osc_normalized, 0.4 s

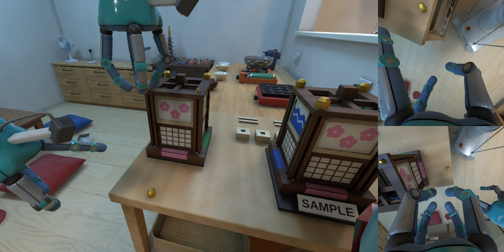R 409 -180 235, 0 0 -100, 34 94 0, 27, tips 0 -20 123, 20 0 124, 0 20 123, -20 0 123. L 404 -8 102, 4 -20 -98, -98 -21 0, 27, tips 0 20 123, 96 0 108, 0 -20 123, -96 0 108. Base. Head -41 30. Camera 145 -59 313, 66 -57 -50, -65 -76 0

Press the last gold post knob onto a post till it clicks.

[-0.104, 0.081, -0.527, 0.000, 0.000, 0.000, 0.58, 0.000, 0.000, 0.000, 0.000, 0.000, 0.000, 0.000, 0.000, 0.000, 0.000, 0.000, 0.000, 0.058, 0.357, 0.124, 0.000, 0.000, 0.000, 0.56, 0.000, 0.000, 0.000, 0.000, 0.000, 0.000, 0.000, 0.000, 0.000, 0.000, 0.000, 0.000, 0.000, 0.000, 0.000, 0.000, 0.000]
